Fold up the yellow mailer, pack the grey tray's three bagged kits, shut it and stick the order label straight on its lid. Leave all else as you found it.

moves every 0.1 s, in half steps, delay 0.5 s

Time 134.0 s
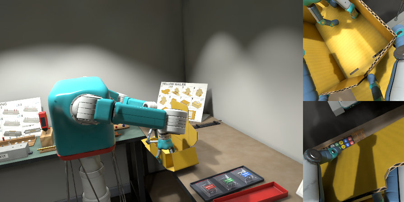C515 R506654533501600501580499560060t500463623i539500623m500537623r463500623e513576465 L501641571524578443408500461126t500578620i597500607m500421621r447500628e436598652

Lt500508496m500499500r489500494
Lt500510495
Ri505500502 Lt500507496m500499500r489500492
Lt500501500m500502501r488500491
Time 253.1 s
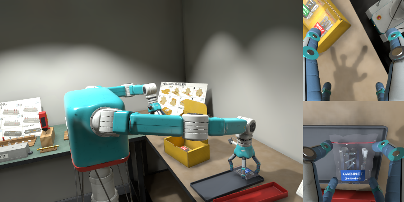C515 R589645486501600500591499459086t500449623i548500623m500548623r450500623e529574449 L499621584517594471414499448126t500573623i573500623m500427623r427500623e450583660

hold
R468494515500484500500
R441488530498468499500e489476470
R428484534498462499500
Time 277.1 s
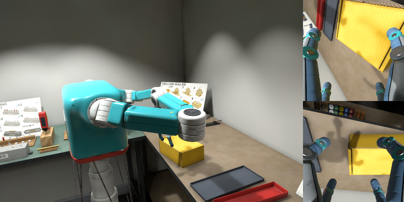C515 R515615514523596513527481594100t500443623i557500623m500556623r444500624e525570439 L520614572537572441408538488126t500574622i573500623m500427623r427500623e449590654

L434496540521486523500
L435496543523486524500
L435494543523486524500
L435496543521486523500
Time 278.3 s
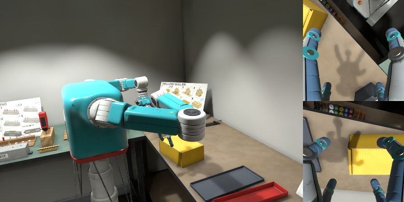C515 R515615514523596513527481594100t500443623i557500623m500556623r444500624e525570439 L482613597509598485405504469126t500573623i573500623m500427623r427500623e440573666

hold
hold
Lt500499500i502500499r498500499
Lt500498500i514500493m500504501r486500493
Lt500481505i516500491m500518505r484500491
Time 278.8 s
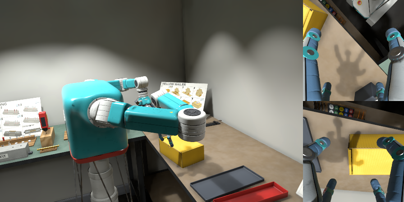C515 R515615514523596513527481594100t500443623i557500623m500556623r444500624e525570439 L483613597509598485405503469126t500573623i573500623m500427623r427500623e440573666

Lt500476506i514500491m500518505r484500490
Lt500478504i509500493m500518504r486500489
Lt500486501i510500492m500518502r489500491
Lt500492500i509500493m500515501
Lt500494499m500511500
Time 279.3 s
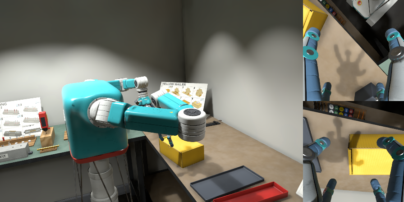C515 R515615514523596513527481594100t500443623i557500623m500556623r444500624e525570439 L482613597509598485405503469126t500570624i581500620m500429624r420500619e440573666

Lt500494499m500508499
Lt500492497i502500498m500506499
Lt500490496i503500497m500505498
Lt500491496m500505498
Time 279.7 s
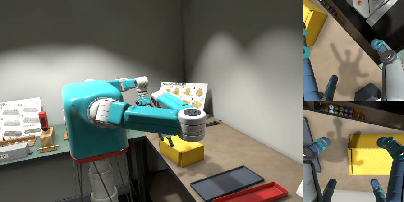C515 R515615514523596513527481594100t500443623i557500623m500556623r444500624e525570439 L482613597509598485405503469079t500545629i594500610m500452629r404500608e440573666

Li501500499m500505498
L500498506m500505498
L501500539506498491500m500505497
L502502574511498483500
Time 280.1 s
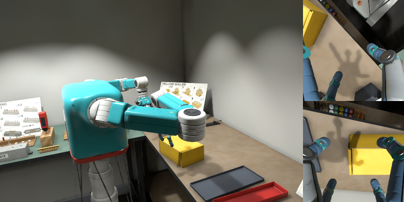C515 R515615514523596513527481594100t500443623i557500623m500556623r444500624e525570439 L482613597509598485405503469060t500536627i598500607m500462628r403500607e440573666

L502506591515498480500
L501508593516498481500
L498510592515498480500
L491510591515496480500
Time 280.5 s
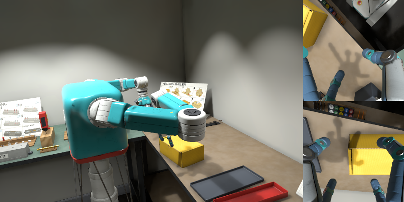C515 R515615514523596513527481594100t500443623i557500623m500556623r444500624e525570439 L483614598509598485405504469047t500529624i600500605m500469625r403500607e437573667

L482508592515496480500
L479506591515498480500
L471504588515498480500
L465500587515496480500
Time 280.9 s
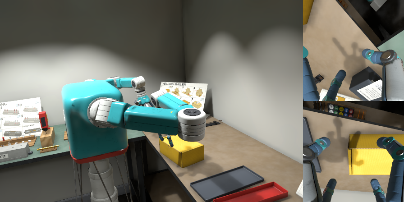C515 R515615514523596513527481594100t500443623i557500623m500556623r444500624e525570439 L484615618524597496408521468044t500529624i600500605m500471623r403500607e420569674

L457496586515496480500
L455494575514498482500
L469494544509500489500
L488496514
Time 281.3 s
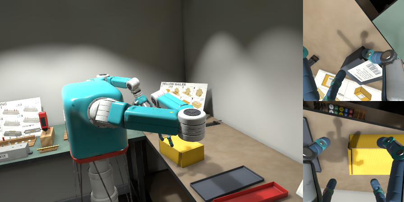C515 R515615514523596513527481594100t500443623i557500623m500556623r444500624e525571439 L480618640539592508413540470044t500529624i600500605m500471623r403500607e399562676

hold
hold
L514534502504498491500
L529568503505498483500
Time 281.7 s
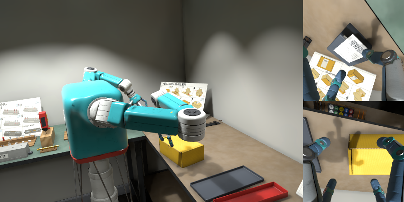C515 R515615514523596513527481594100t500443623i557500623m500556623r444500624e525570439 L472617655550585517419552473044t500529624i600500605m500471623r403500607e382547672

L533576505505500483500
L529564507506500485500e522566511
L524548505e521554506
L520532504
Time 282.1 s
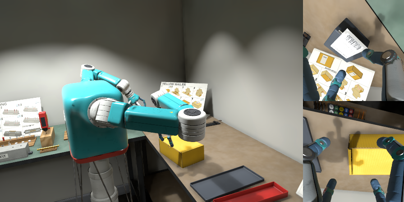C515 R515615514523596513527481594100t500443623i557500623m500556623r444500624e525570439 L473620656552583518421556473044t500529624i600500605m500471623r403500607e382549673

L512516503
hold
L498498499
hold
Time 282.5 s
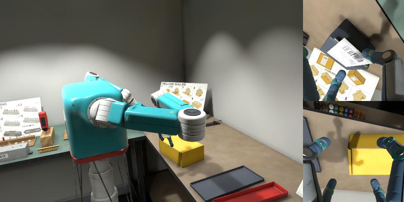C515 R515615514523596513527481594100t500443623i557500623m500556623r444500624e525571440 L479633657560577521427564475044t500529624i600500605m500471623r403500607e387565675

hold
hold
L499496502
hold
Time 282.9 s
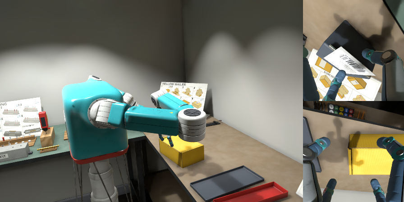C515 R515615514523596513527481594100t500443623i557500623m500556623r444500624e525571440 L482636658561577521427564475044t500529624i600500605m500471623r403500607e389567676

hold
hold
Lt500488501m500507501
Lt500489502
Lt500488501m500507501
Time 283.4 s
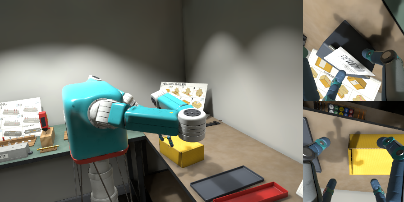C515 R515615514523596513527481594100t500443623i557500623m500556623r444500624e525571440 L481636658561577521427564475044t500529624i600500605m500471623r403500607e388567676

Lt500485497m500508500
Lm500509499
Lm500510499
Lm500511498
Lt500499500m500511497
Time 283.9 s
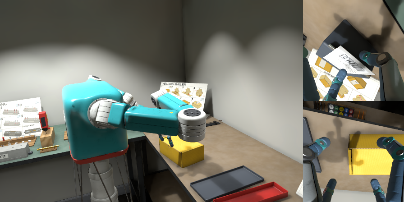C515 R515615514523596513527481594100t500443623i557500623m500556623r444500624e525571440 L481636658561577521427564475029t500519625i600500605m500476624r403500607e388567676

Lm500510496
Lt500499500m500513494
Lt500498499m500513493
Lt500496499
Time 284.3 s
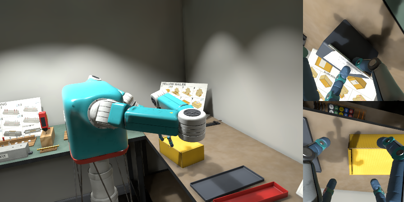C515 R515615514523596513527481594100t500443623i557500623m500556623r444500624e525571440 L481636658561577521427564475007t500506622i600500605m500486624r403500607e388567676

L496498499t500495498
L498488499t500494497
L500476500
L502464501t500495496
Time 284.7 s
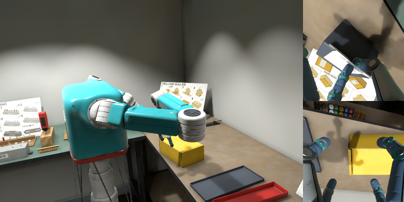C515 R515615514523596513527481594100t500443623i557500623m500556623r444500624e525571440 L482636658561577521428564475002t500507623i600500605m500492623r403500607e388567676

L506454502
L506446502t500501500
L506440502
L502430501t500499500
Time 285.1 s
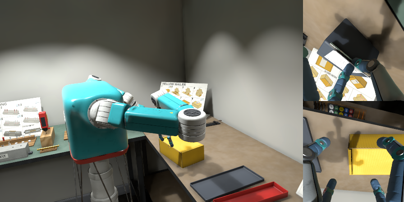C515 R515615514523596513527481594100t500443623i557500623m500556623r444500624e525571440 L482635658561577521428564475000t500505623i600500605m500494622r403500607e388566676

L498422499t500497499
L493414497t500494498
L489416496t500492496
L491444496
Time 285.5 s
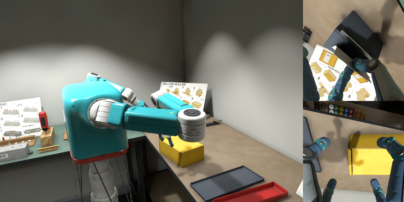C515 R515615514523596513527481594100t500443623i557500623m500556623r444500624e525571440 L483625659560577521427564475000t500507623i600500605m500497620r403500607e388559675

hold
hold
Lt500497498
L498498499t500496497
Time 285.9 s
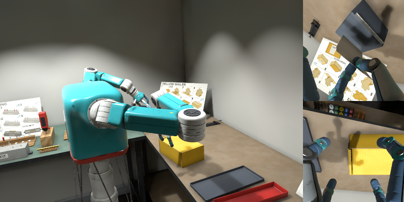C515 R515615514523596513527481594100t500443623i557500623m500556623r444500624e525571440 L482608658561577521427564475000t500507624i600500605m500498620r403500607e384548673

Lt500495496
L513496488498490499500t500493495
L539494466497476503500t500491494e579564528
L556490447495466507500t500490494
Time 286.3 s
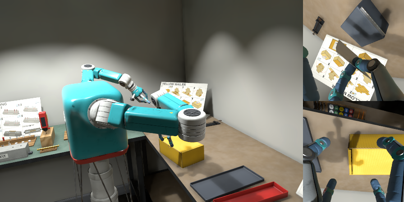C515 R515615514523596513527481594100t500443623i557500623m500556623r444500624e525571440 L481604658560577521427564475000t500507623i600500605m500497620r403500607e383546672

L559488440498462506500
L552490435499462504500
L547486433499462502500
L545488432501462503500e641520460
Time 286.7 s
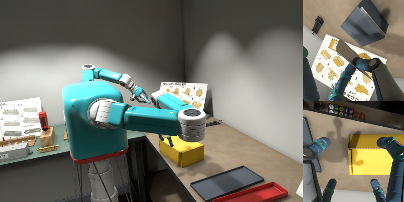C515 R515615514523596513527481594100t500443623i557500623m500556623r444500624e525571439 L483604656559577523429564471000t500507623i600500605m500498619r403500607e390553675

L545488432502462501500e634490446
L545488432503462499500e622474437
L543488431503462497500e609466432
L543490431506462496500e602462423
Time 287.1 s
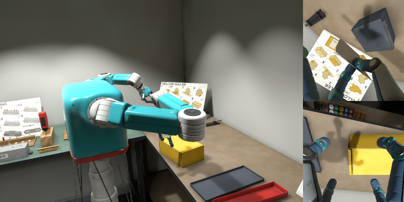C515 R515615514523596513527481594100t500443623i557500623m500556623r444500624e525570439 L495602644548580536437560450000t500506622i600500605m500498620r403500607e422568674

L545490432507462494500e593462414
L534494447506472496500e566472434
L515494474501488496500
hold
